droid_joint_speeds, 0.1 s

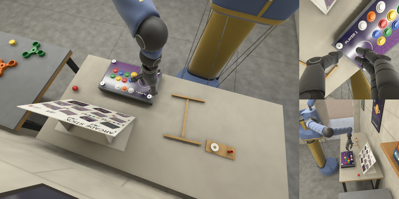R joints 101 49 -118 113 -75 0 -75, 655 -333 135, -8 -8 -99, -67 -73 11, 35, tips 0 -29 177, 15 28 178, -15 28 178. Torso joints 809. Base. Camera 971 -183 765, -36 -17 -92, -40 92 -1

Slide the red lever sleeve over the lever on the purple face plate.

[-0.10, -0.45, 0.13, -0.15, 0.03, 0.09, 0.32, 0.77, 0.000, 0.000, 0.000, 0.000, 0.000, 0.000, 0.000, 0.000, 0.000, 0.000, 0.000, 0.000, 0.00]
